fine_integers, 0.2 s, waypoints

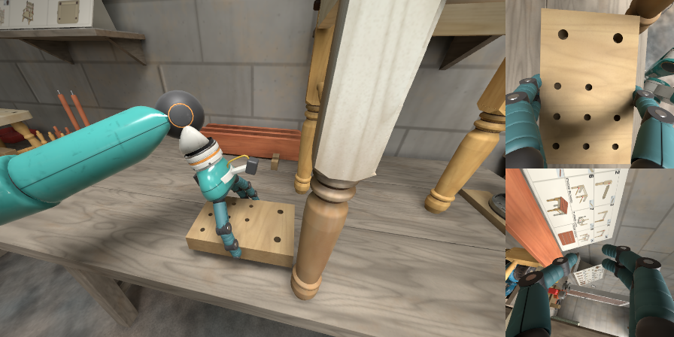R 597 116 1306, 98 7 -19, 18 13 97, 35, tips 0 -27 146, 12 25 147, -12 25 147. L 343 269 745, 23 -34 -91, -83 -56 0, 119, tips 0 66 147, 12 -70 147, -12 -71 147. Base. Head 46 32. Camera 170 65 1042, 59 61 -53, 72 -70 0
59672,11605,130643,12079,14659,10785,3483,0,-2680,14564,1151,2508,14670,-1152,2517,14662,34268,26901,74469,25546,-13519,5441,11939,0,6640,14652,1151,-6956,14695,-1152,-7062,14681,0,0,0,8014,5599

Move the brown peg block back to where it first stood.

59669,11562,130628,12082,14659,10787,3510,0,-2744,14553,1152,2538,14677,-1152,2480,14665,34190,26965,74070,25492,-13461,5393,10442,0,3099,14834,1152,-4155,15127,-1151,-4851,15185,2,-1,0,7992,5586
